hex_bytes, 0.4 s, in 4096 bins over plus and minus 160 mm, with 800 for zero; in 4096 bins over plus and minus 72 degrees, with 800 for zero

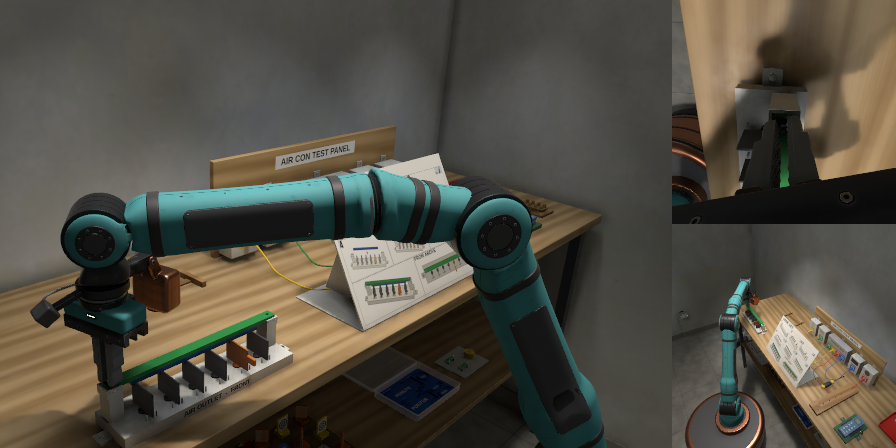R -292 556 786, 0 100 0, -90 0 44, 8. Base. Camera 649, 2 36 93, 100 -6 0

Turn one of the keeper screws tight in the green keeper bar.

8047FB80380B801B5BFFF800800800
